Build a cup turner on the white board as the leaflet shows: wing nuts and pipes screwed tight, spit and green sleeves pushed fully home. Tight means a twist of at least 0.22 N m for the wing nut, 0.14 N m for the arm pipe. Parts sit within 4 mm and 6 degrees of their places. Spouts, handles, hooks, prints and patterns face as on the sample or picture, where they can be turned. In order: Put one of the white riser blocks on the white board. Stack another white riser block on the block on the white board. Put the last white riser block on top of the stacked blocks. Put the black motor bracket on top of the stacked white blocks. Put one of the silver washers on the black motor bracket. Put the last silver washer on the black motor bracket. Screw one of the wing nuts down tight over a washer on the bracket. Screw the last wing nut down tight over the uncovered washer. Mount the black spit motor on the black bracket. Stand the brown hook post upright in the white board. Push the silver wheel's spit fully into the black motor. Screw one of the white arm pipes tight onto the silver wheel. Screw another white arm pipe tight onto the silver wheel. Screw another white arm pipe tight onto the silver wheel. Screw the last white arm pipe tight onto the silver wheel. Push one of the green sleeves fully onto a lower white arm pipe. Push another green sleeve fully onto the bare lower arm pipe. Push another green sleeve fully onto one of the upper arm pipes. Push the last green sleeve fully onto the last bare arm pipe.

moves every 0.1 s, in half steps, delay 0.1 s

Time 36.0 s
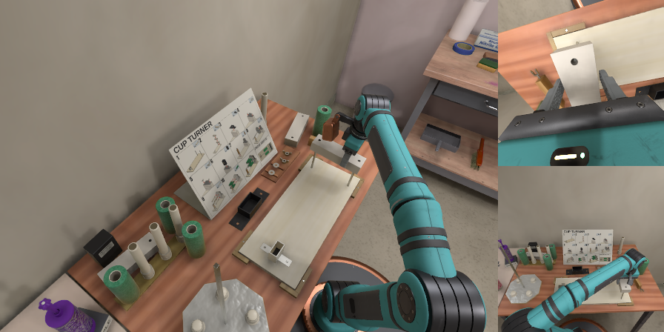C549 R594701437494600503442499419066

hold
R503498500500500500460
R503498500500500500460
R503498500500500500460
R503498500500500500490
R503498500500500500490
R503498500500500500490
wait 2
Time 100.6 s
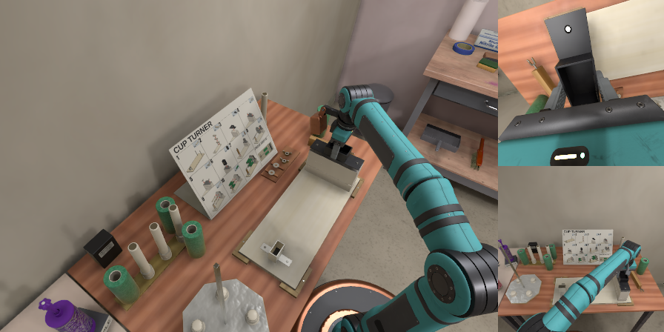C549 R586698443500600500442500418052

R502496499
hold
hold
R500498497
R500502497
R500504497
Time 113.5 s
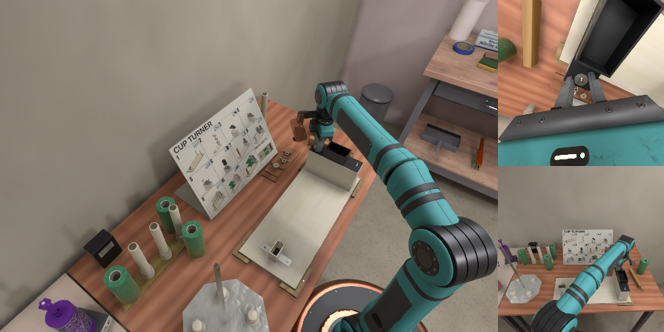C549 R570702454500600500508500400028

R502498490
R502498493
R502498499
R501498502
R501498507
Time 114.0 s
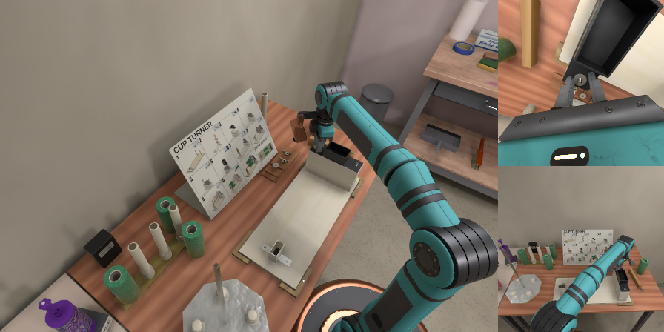C549 R570702453500600500508500400028

R499498508
R501498507
R501498502500500500506
R502498496
R502498490
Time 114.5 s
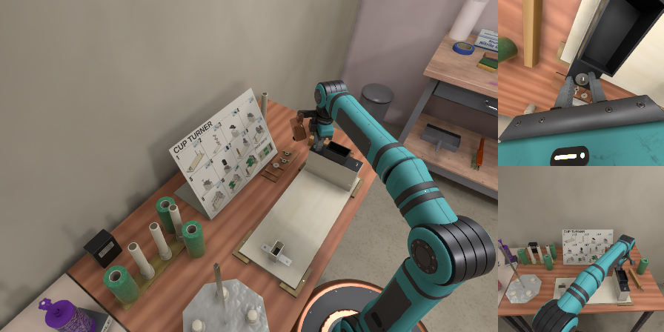C549 R570702455500600500508500400034

hold
hold
hold
hold
R500486497
R500474497
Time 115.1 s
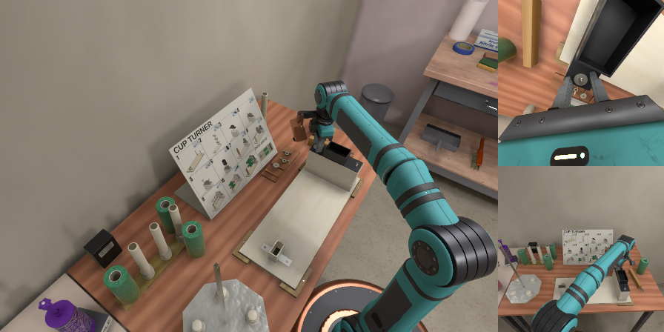C549 R570702454500600500508500400034

R490456498501498502500
R475448498500496500500
R443462502500482500500
R415488506500466500500
R391528506500440500500
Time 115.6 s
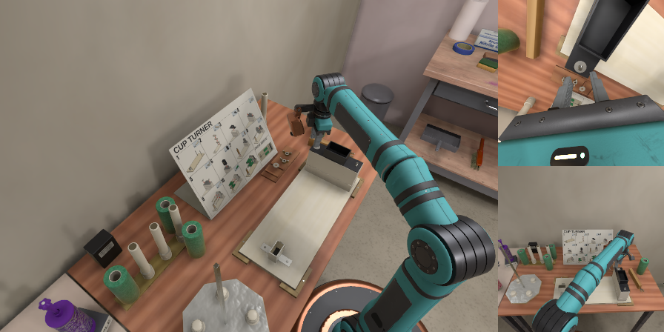C549 R565695454500600500513500401034

R383562507500420500503
R385590505500408500500
R395602505501406502500
R413600504500418503500
R432588501500434503500
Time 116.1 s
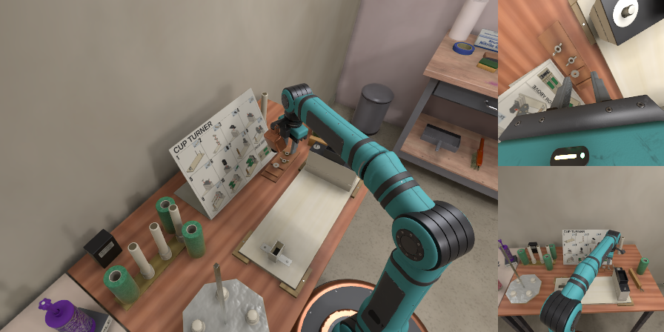C549 R542709456500600500563500422037

R455564500498454501500
R472542498500472500500
R487520498
R495508497500494500500
R499500498
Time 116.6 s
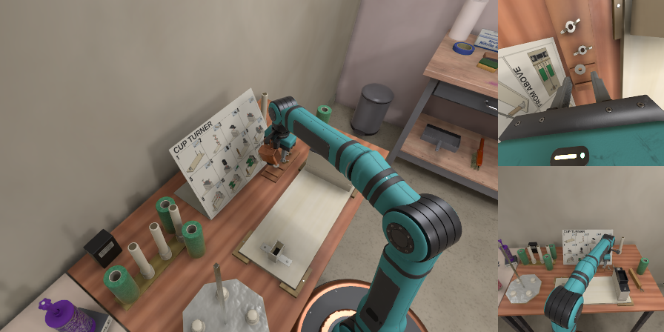C549 R535720456500600500581500442037

hold
hold
hold
R502506499
R502514499
R502530499501500502500
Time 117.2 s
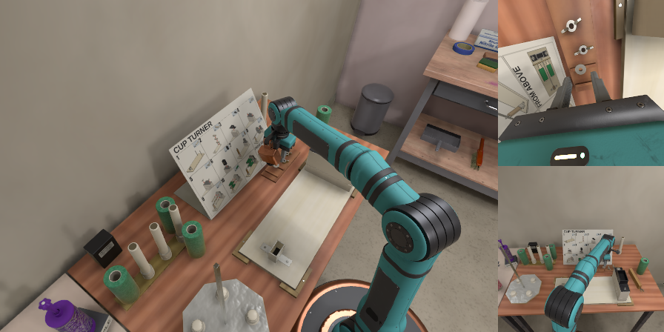C549 R534721457500600500582500442037

R502542499
R502548499
R502544499
R500532497
R500520497
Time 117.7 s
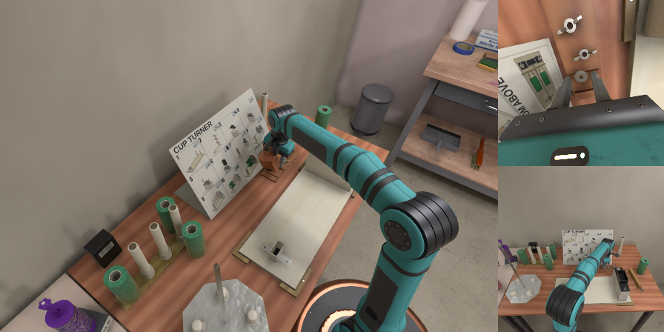C549 R534729457499600500582500442037

R500508497
hold
hold
R502498499500500500464
hold
hold
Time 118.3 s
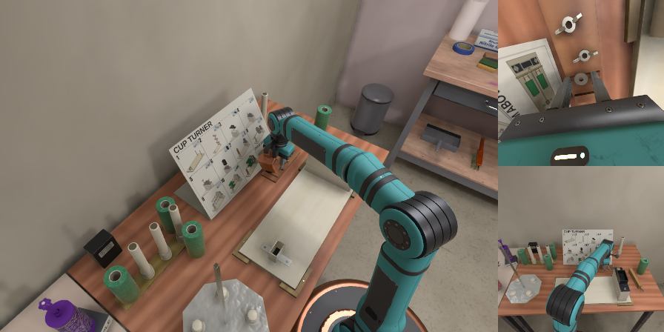C549 R534732457499600500582500442036

hold
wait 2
R500488497
R502472496
R509444495500504500500
R519416491500510500500
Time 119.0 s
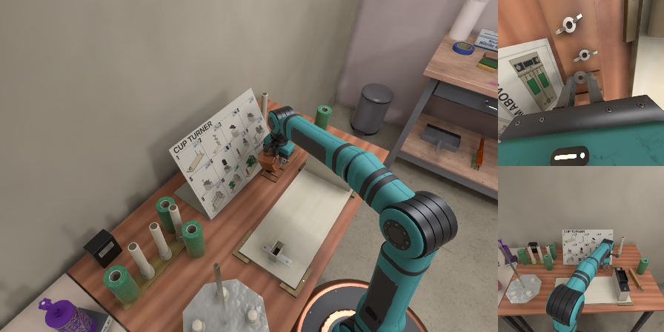C549 R534730457500600500582500442023

R536392487500520500500
R552376481500530500500
R571368475500540500500
R586366470502546499500
R600376465502550499500
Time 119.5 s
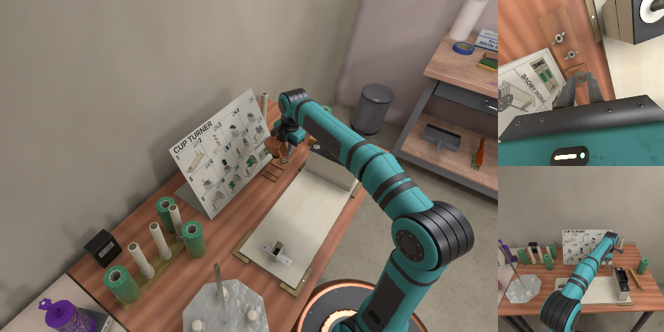C549 R543708454499600500570500429023

R613386462502550499500
R623398458500550500500
R630406454500550500500
R635422453500550500500
R636442452499550498500
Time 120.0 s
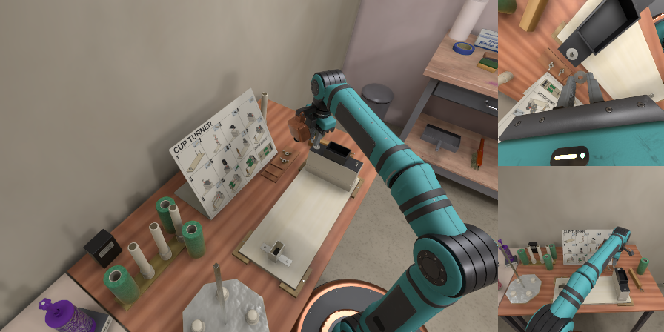C549 R566687447499600501542501409023

R635474453499548498500
R625502457499544498500
R600526465499534498500
R573538473500524497500
R542536484
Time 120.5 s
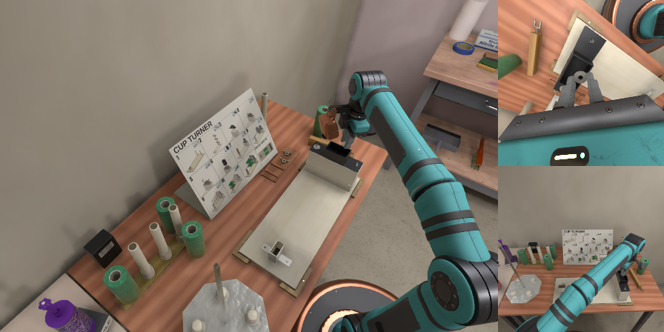C549 R590684438499600500513500401023

R520528493502506499500
R507516496
hold
hold
hold
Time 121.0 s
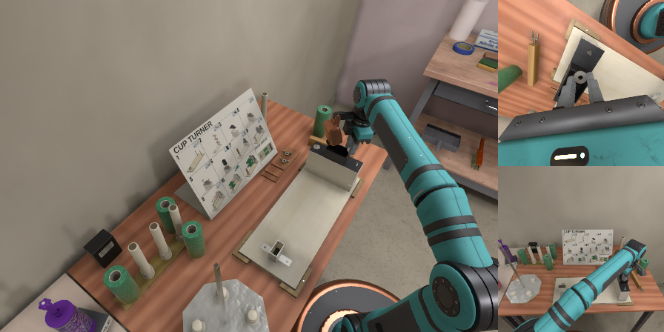C549 R594689437500600500509500400023

hold
R508500493
R514504488
R524510479
R534516472
R537522470
R534522472500502500500
